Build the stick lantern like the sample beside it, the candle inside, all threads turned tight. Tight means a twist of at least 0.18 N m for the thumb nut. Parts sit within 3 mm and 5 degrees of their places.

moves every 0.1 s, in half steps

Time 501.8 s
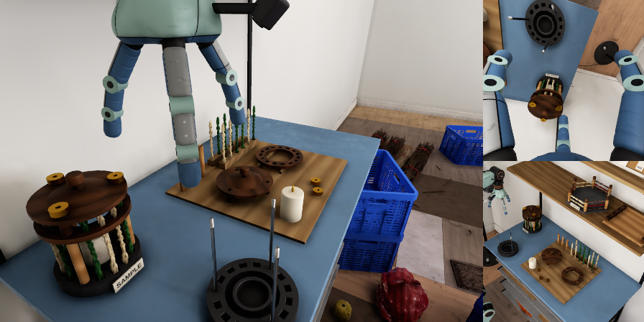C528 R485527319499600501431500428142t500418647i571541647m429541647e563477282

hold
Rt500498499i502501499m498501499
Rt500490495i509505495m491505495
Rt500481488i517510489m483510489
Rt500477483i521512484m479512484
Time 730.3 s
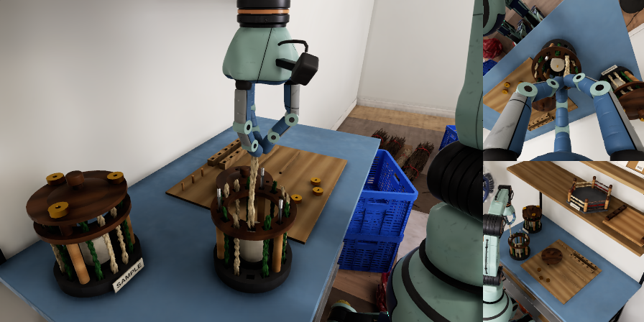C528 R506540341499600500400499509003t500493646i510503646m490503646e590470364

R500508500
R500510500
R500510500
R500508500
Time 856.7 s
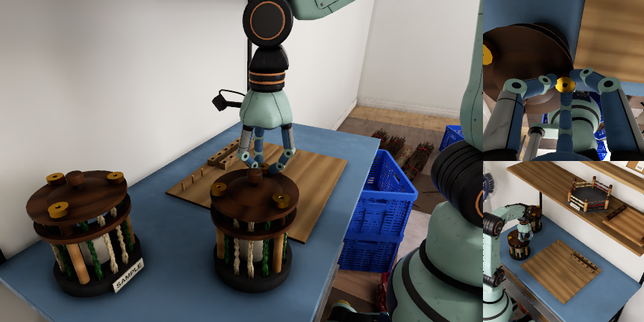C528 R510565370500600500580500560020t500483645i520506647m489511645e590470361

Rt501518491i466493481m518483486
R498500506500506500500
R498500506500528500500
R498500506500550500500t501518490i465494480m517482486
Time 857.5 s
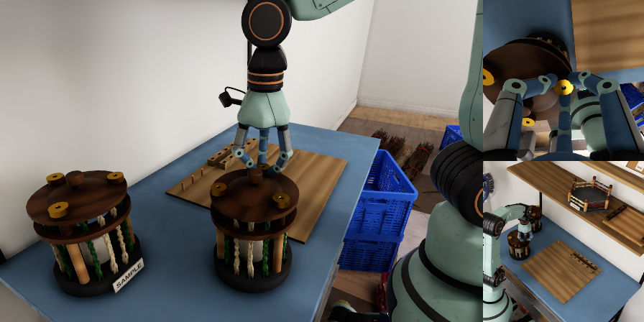C528 R509565371499600500592500539020t500482645i516506645m485511646e589470361

R502500500500508500500t502518491i470496483
R502500500500536500500t502518491i470497483
R502498500500560500500t502518490
R502498498500544500500t502518490i469499482m520477483
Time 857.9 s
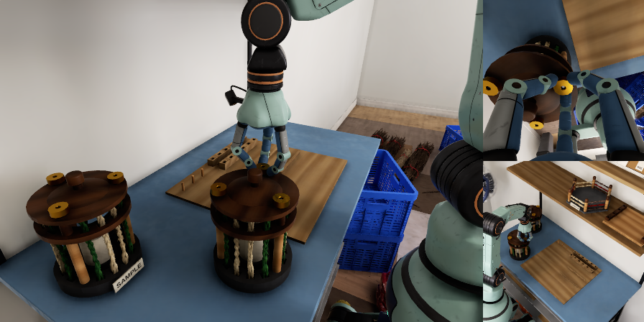C528 R509565372499600500599500516020t500483645i516504645m486513646e589470361

R502500498500518500500t502518490m520475483
Rt502518491i467502483m518474484
Rt502517491m518473484
Rt501513494i474500487m517480488
Rt500505498i491499497m505493497
Rt500499500i501501500m499500500
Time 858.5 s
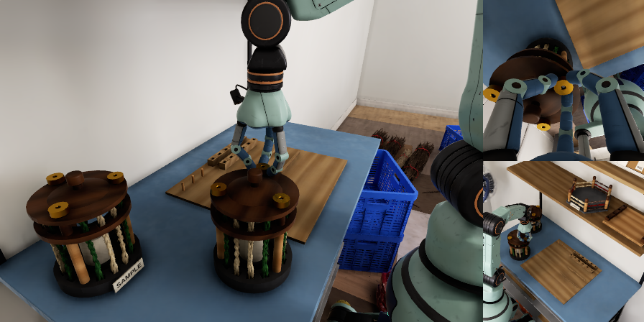C528 R509565371499600500600501509021t500482646i518503646m487515646e589470361

Rt500497500i502502500m497501500
R502500500t500496500i502504500m496501500
hold
Rm498501500
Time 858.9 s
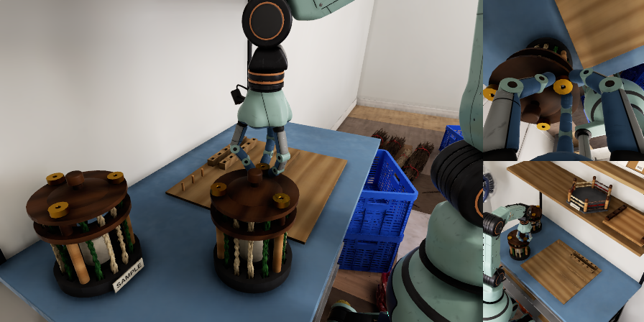C528 R510565371499600500600501508029t500478646i520506646m483516646e590470361

Rt500501499
R500496500
R500480500t500499500i501502500m498499500
R502464502t500493501i506506500m493500500
R508452514t500484502i513511501m486504501
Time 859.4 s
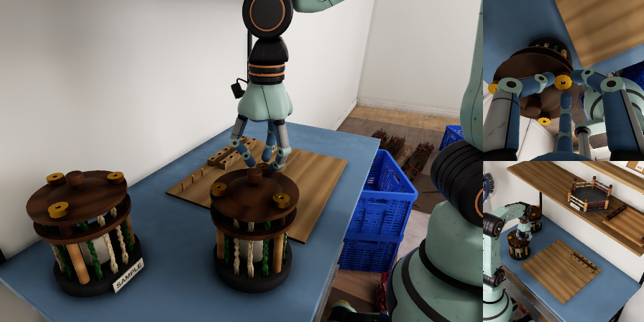C528 R510561372499600500600501508032t500476645i522509646m480515646e591470361

R515446530t500486501m487504501
R525440547i507506500
R532438557i503503500m496501500
R532440559
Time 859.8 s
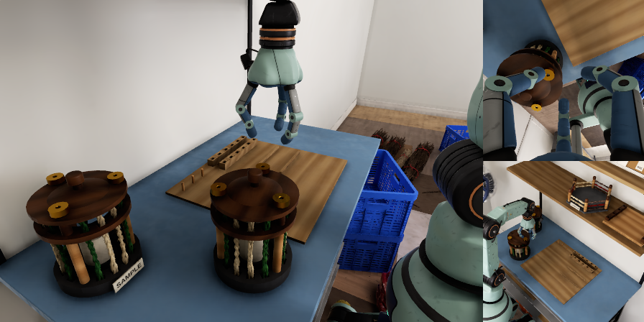C528 R515549381499600500600501508059t500463646i532518647m468519647e598469358

R532442557
R523456543
R515470528
R506486514
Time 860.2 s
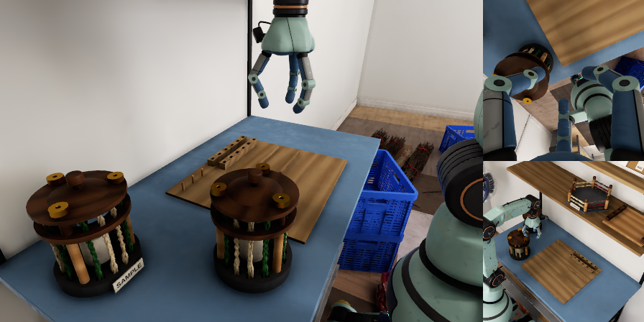C528 R521538390499600500600501508060t500462646i533518647m467519647e600469355

R502496504
hold
hold
hold
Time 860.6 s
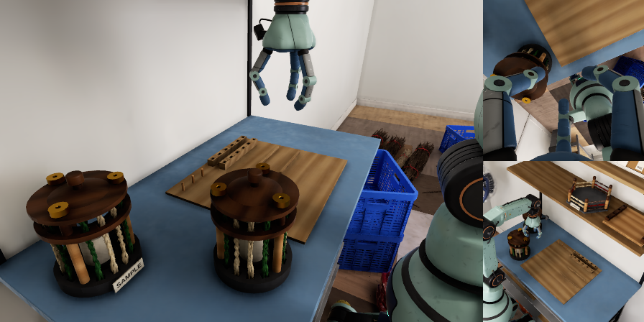C528 R521538391500600500600500508060t500462646i533518647m467519647e600469355

hold
hold
hold
hold
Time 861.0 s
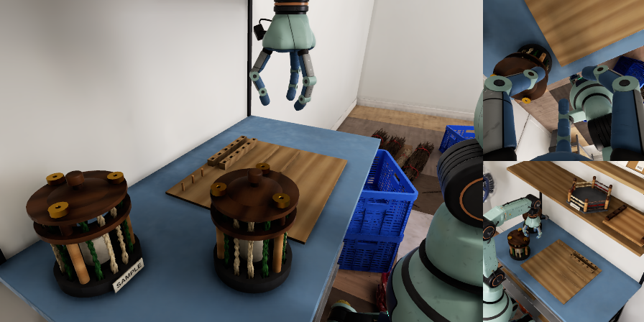C528 R521538391500600500600500508060t500462646i533518647m467519647e600469355

done
